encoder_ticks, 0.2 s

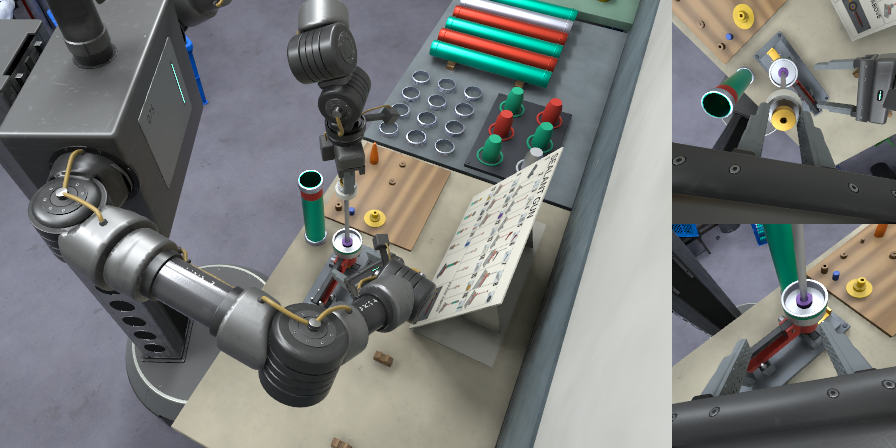R joints 86 32 -115 87 -39 47 -150, 465 -121 155, -46 65 -60, 82 57 0, 76. L joints 118 -5 -105 98 -69 25 26, 448 -37 328, 1 0 -100, 21 -98 1, 32. Torso joints 720. Base. Camera 472 -694 1109, -4 58 -82, 100 4 -2
3025,2412,736,3035,1608,2579,344,76,3395,1992,857,3161,1265,2335,2343,32,720,0,0,2048

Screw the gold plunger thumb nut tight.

3024,2412,735,3034,1608,2580,343,76,3390,1991,858,3155,1260,2338,2679,32,721,0,0,2048
